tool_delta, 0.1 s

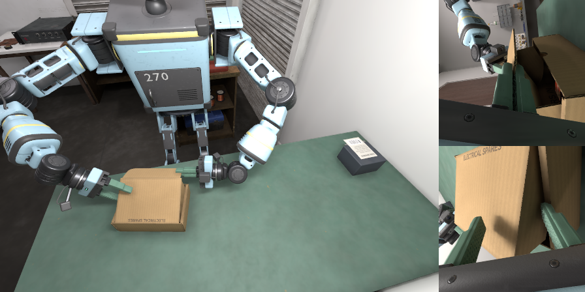R -333 593 333, 75 66 -2, -66 75 2, 70. L -153 580 414, -100 0 1, 0 93 -38, 2. Base. Camera 701, -1 73 68, 100 1 0

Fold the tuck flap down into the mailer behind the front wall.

R499515514500500500503 L495514500501500541498 B500500500
